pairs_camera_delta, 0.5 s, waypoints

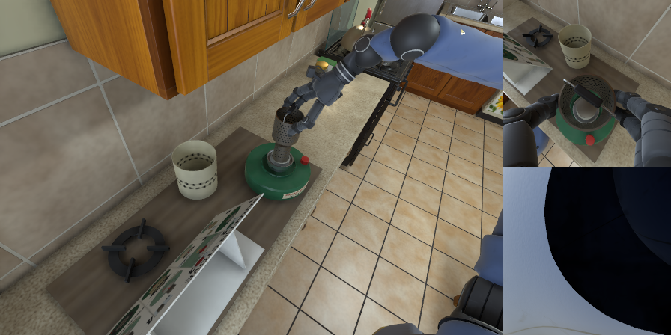R 122 -149 751, -63 52 58, 0 -75 66, 81, tips 0 -53 177, 15 50 178, -15 50 178. Camera 739, 8 -66 -75

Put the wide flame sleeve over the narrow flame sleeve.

position x=-1 y=+26 z=+32 rotation rx=+0.1 ry=+1.3 rz=+1.8 grip=-15 thumb thumb_x=+0 thumb_y=+13 thumb_z=-1 index index_x=+0 index_y=-11 index_z=-1 middle middle_x=+0 middle_y=-11 middle_z=-1
